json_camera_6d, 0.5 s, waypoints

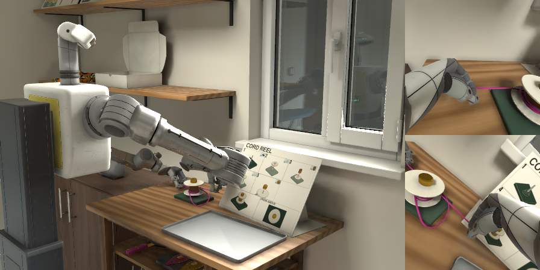R 59 236 1944, 0 98 19, 66 -14 74, 0, tips 19 47 124, 19 58 125, 7 48 68, -12 47 60. L -90 247 2204, 52 80 -29, -64 14 -76, 0, tips 19 -45 122, 20 -56 124, 7 -49 68, -11 -47 60. Base. Camera 673, -1 -98 -19
{"right": {"position": [0.059, 0.236, 1.944], "rotation": [-0.751, -0.121, 0.649, 0.660, -0.145, 0.737], "gripper": 0.000, "thumb": [0.019, 0.047, 0.124], "index": [0.019, 0.058, 0.125], "middle": [0.007, 0.048, 0.068], "ring": [-0.012, 0.047, 0.060]}, "left": {"position": [-0.090, 0.247, 2.204], "rotation": [0.565, -0.580, -0.587, -0.637, 0.145, -0.757], "gripper": 0.000, "thumb": [0.019, -0.045, 0.122], "index": [0.020, -0.056, 0.124], "middle": [0.007, -0.049, 0.068], "ring": [-0.011, -0.047, 0.060]}, "base": [0.000, 0.000, 0.000]}

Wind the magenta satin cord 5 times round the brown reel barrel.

{"right": {"position": [0.068, 0.239, 1.930], "rotation": [-0.751, -0.121, 0.649, 0.660, -0.144, 0.737], "gripper": 0.000, "thumb": [0.021, 0.064, 0.116], "index": [0.022, 0.043, 0.116], "middle": [0.007, 0.048, 0.068], "ring": [-0.012, 0.046, 0.060]}, "left": {"position": [-0.090, 0.247, 2.204], "rotation": [0.566, -0.579, -0.587, -0.637, 0.144, -0.757], "gripper": 0.000, "thumb": [0.021, -0.059, 0.115], "index": [0.023, -0.042, 0.116], "middle": [0.007, -0.049, 0.068], "ring": [-0.011, -0.046, 0.060]}, "base": [0.000, 0.000, 0.000]}
